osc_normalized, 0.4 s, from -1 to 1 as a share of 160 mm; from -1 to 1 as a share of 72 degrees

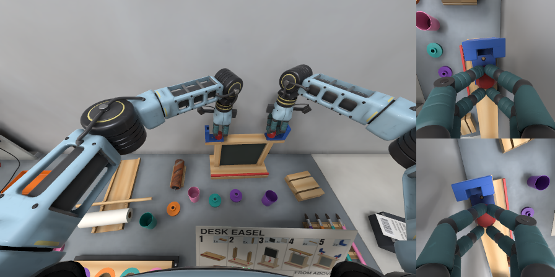R 550 -276 278, 1 -5 -100, -99 17 -1, 0, tips 20 -5 130, 19 8 131, -19 8 131, -19 -10 131. L 541 -48 275, 8 5 -100, 100 -4 8, 0, tips 21 6 131, 19 -9 131, -19 -7 130, -19 9 131. Base. Head 0 48. Camera 131 -1 691, 67 0 -74, 0 -100 0

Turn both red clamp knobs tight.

[0.002, -0.002, 0.003, 0.003, -0.020, -0.366, 1.00, 0.000, 0.000, 0.000, 0.000, 0.000, 0.000, 0.000, 0.000, 0.000, 0.000, 0.000, 0.000, -0.001, 0.002, -0.004, 0.051, 0.040, -0.660, 1.00, 0.000, 0.000, 0.000, 0.000, 0.000, 0.000, 0.000, 0.000, 0.000, 0.000, 0.000, 0.000, 0.000, 0.000, 0.000, 0.000, 0.000]
